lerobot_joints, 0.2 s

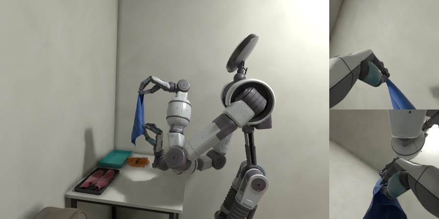R joints 21 0 -39 91 19 67 -44, 591 110 392, 83 -1 56, -56 2 83, 0, tips 22 48 152, 30 66 154, 6 64 153. L joints 53 8 -36 135 -40 -100 28, 625 89 608, 75 30 -59, -55 -21 -81, 0, tips 20 -54 152, 35 -62 155, 5 -59 154. Torso joints 553. Base. Camera 266 1400 704, 16 -98 -14, -98 -17 6
{"right_j1.pos": 20.5, "right_j2.pos": -0.3, "right_j3.pos": -38.8, "right_j4.pos": 91.1, "right_j5.pos": 19.0, "right_j6.pos": 66.8, "right_j7.pos": -44.2, "right_grip.pos": 0, "right_thumb_x.pos": 21.7, "right_thumb_y.pos": 47.9, "right_thumb_z.pos": 152.0, "right_index_x.pos": 30.2, "right_index_y.pos": 65.7, "right_index_z.pos": 154.2, "right_middle_x.pos": 5.7, "right_middle_y.pos": 64.1, "right_middle_z.pos": 153.0, "left_j1.pos": 52.5, "left_j2.pos": 7.5, "left_j3.pos": -36.0, "left_j4.pos": 135.2, "left_j5.pos": -40.5, "left_j6.pos": -100.2, "left_j7.pos": 27.9, "left_grip.pos": 0, "left_thumb_x.pos": 19.9, "left_thumb_y.pos": -53.8, "left_thumb_z.pos": 152.1, "left_index_x.pos": 34.7, "left_index_y.pos": -61.6, "left_index_z.pos": 154.7, "left_middle_x.pos": 5.3, "left_middle_y.pos": -59.0, "left_middle_z.pos": 153.9, "t1.pos": 552.6, "forward.pos": 0.0, "left.pos": 0.0, "turn_left.pos": 0.0}

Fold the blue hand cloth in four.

{"right_j1.pos": 20.5, "right_j2.pos": -0.3, "right_j3.pos": -38.8, "right_j4.pos": 91.1, "right_j5.pos": 19.0, "right_j6.pos": 66.8, "right_j7.pos": -44.2, "right_grip.pos": 0, "right_thumb_x.pos": 23.7, "right_thumb_y.pos": 67.9, "right_thumb_z.pos": 145.0, "right_index_x.pos": 29.1, "right_index_y.pos": 51.2, "right_index_z.pos": 148.1, "right_middle_x.pos": 6.2, "right_middle_y.pos": 59.1, "right_middle_z.pos": 150.4, "left_j1.pos": 52.6, "left_j2.pos": 7.5, "left_j3.pos": -36.0, "left_j4.pos": 135.2, "left_j5.pos": -40.5, "left_j6.pos": -100.2, "left_j7.pos": 27.9, "left_grip.pos": 0, "left_thumb_x.pos": 24.0, "left_thumb_y.pos": -73.8, "left_thumb_z.pos": 143.3, "left_index_x.pos": 29.0, "left_index_y.pos": -45.0, "left_index_z.pos": 147.6, "left_middle_x.pos": 6.1, "left_middle_y.pos": -53.0, "left_middle_z.pos": 149.9, "t1.pos": 552.6, "forward.pos": 0.0, "left.pos": -0.1, "turn_left.pos": 0.0}
